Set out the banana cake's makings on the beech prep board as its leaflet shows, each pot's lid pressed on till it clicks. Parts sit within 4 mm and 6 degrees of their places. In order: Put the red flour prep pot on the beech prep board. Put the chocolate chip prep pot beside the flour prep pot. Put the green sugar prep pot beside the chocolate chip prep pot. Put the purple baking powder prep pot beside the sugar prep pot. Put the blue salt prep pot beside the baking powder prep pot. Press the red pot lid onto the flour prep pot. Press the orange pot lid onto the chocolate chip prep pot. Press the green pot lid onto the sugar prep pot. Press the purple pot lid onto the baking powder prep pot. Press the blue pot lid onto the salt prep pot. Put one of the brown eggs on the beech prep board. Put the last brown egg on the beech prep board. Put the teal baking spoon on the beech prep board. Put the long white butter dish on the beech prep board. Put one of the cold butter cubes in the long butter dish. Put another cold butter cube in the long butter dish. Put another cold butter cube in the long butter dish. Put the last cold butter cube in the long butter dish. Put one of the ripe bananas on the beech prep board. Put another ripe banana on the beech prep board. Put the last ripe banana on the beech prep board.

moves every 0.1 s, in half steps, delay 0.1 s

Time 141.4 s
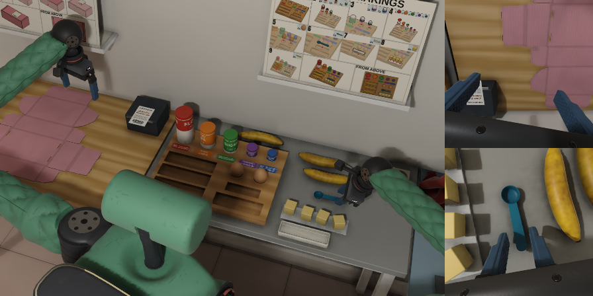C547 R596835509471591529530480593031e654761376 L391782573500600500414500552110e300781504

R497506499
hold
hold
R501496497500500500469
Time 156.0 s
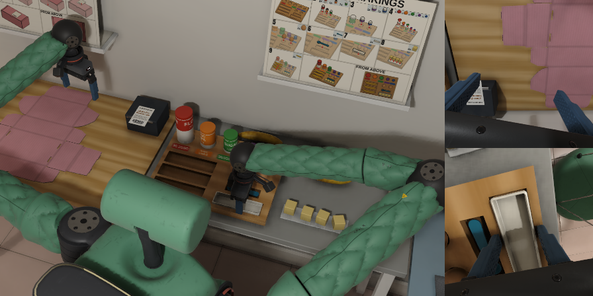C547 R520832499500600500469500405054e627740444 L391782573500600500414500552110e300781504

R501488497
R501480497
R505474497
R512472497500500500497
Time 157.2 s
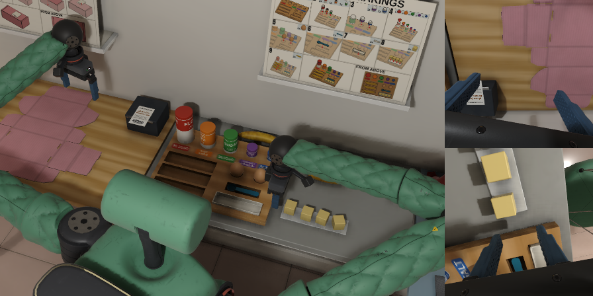C547 R549825499499600500466500406051e640742419 L391782573500600500414500552110e300781504

R545510496499502498500e514518478
R526508499e506512495
R511504499
R503500496
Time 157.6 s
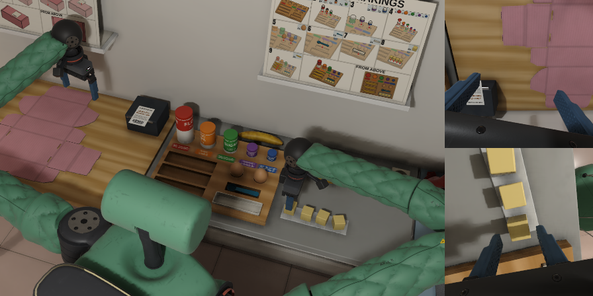C547 R558827499500600500464500407051e644745411 L391782573500600500414500552110e300781504

hold
hold
R499502498
R498510496
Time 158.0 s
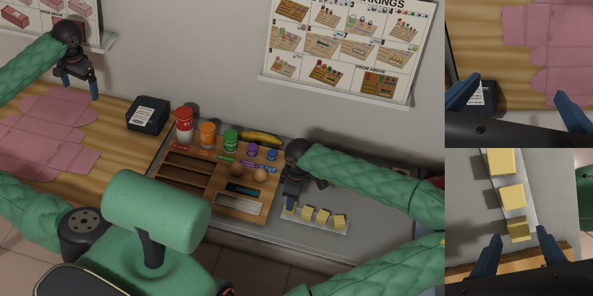C547 R558827499500600500464500407051e644745411 L391782573500600500414500552110e300781504

R498522496
R499530498
R499524498
R501516497
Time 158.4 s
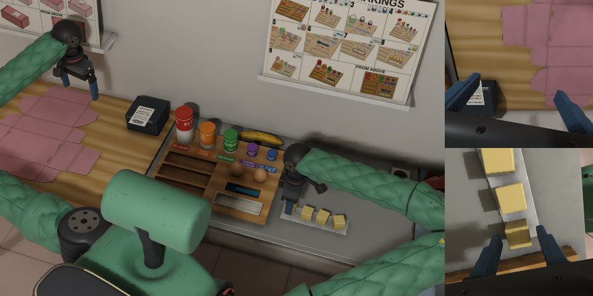C547 R557833499500600500464500407051e645748413 L391782573500600500414500552110e300781504

R501506497
hold
R501496497503500501478
hold
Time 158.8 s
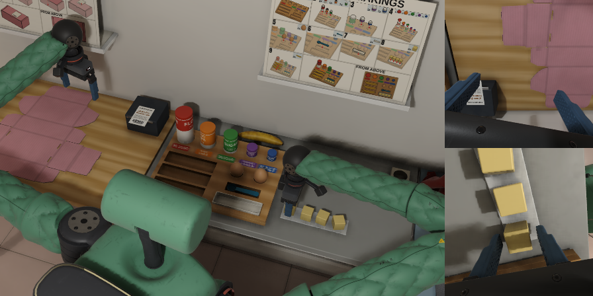C547 R557834499500600500464500407051e645749413 L391782573500600500414500552110e300781504

R501498497500500500500
hold
R499498498500500500496
hold
hold
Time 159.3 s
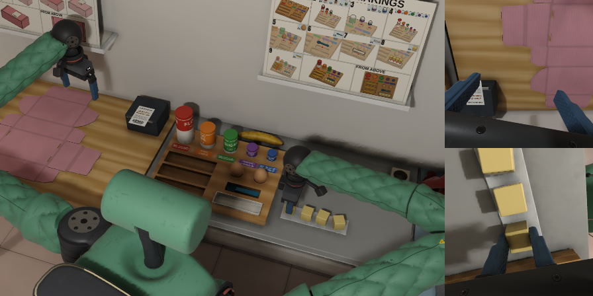C547 R557834499500600501464501407031e645749413 L391782573500600500414500552110e300781504

R501490497
R499478498
R488466499500498500500e490480511
R474458501
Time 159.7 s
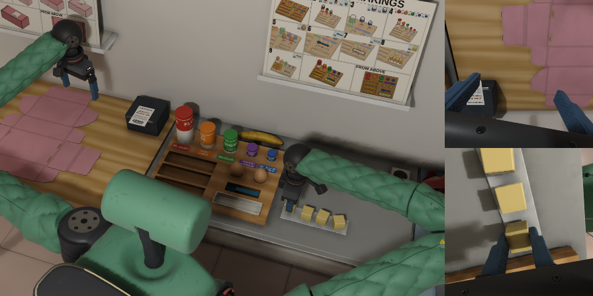C547 R557831499500600501464501407030e645748412 L391782573500600500414500552110e300781504

R451454504
R430454507500498500500
R413464509e458466574
R402476509500498500500e450464584
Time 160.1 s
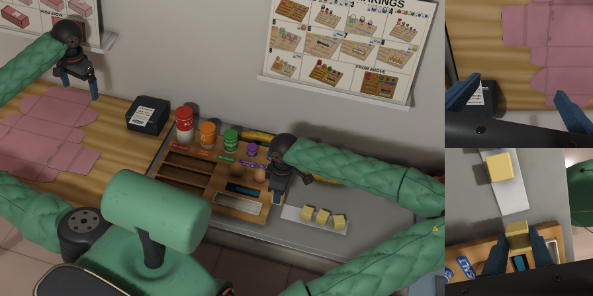C547 R544822500500600501466501406030e640742419 L391782573500600500414500552110e300781504

R398486509501496502500e445472589
R398494509
R401500510500498500500
R402506509500498500500e434492594
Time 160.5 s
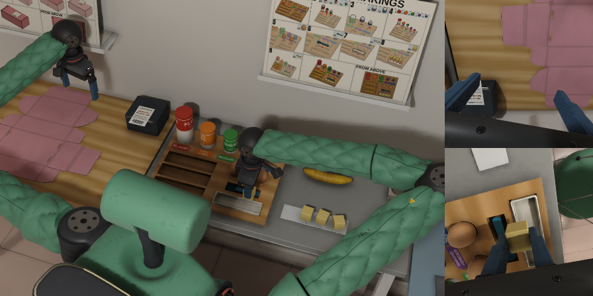C547 R522820503500600501468501405030e629734437 L391782573500600500414500552110e300781504

R419512508e443496576
R436514504501498502500e454504562
R456514501
R478512500
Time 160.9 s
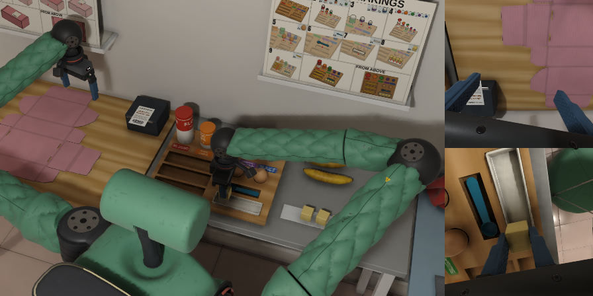C547 R505823505500600500469500405030e616732453 L391782573500600500414500552110e300781504

R492506497
R496500497
hold
hold
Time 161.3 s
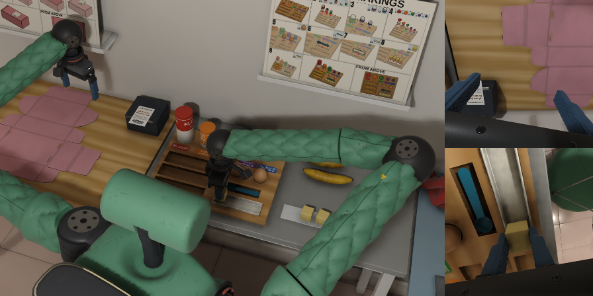C547 R503825505500600501469500405030e614733456 L391782573500600500414500552110e300781504

R501502497
R503508496
R503514496
R501520497
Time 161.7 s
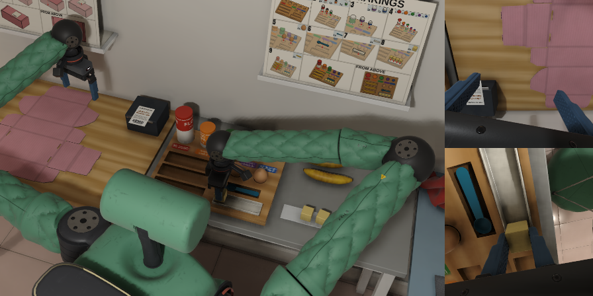C547 R503827505500600500469500405030e614734457 L391782573500600500414500552110e300781504

R499516498
R501510497
hold
hold
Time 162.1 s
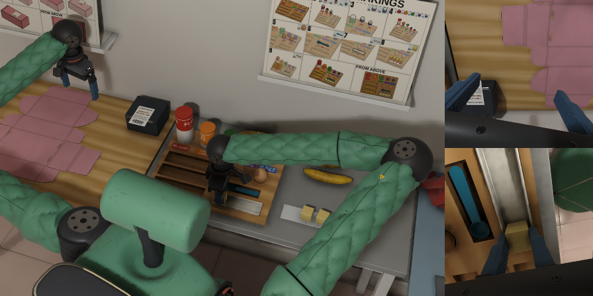C547 R503830505500600500469500405031e614736458 L391782573500600500414500552110e300781504

R501498497500500500511
hold
hold
hold
hold
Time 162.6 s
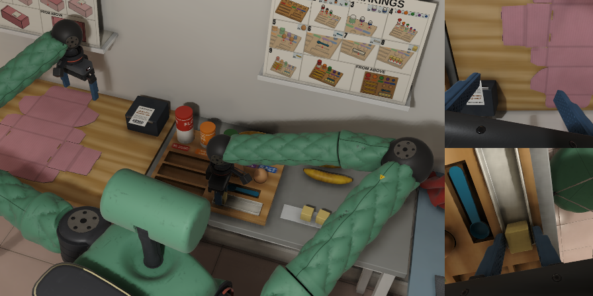C547 R503830505500600500469500405042e614736458 L391782573500600500414500552110e300781504

R501488497
R501478497e493488499
R501468497
R503464496
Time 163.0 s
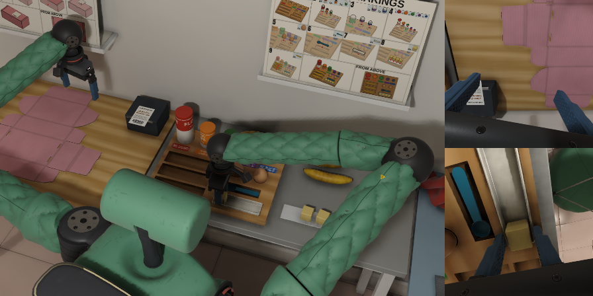C547 R503828505500600500469500405042e614734457 L391782573500600500414500552110e300781504

R515470495
R531480492500502500510
R554492487
R573498485500502500500e546514449
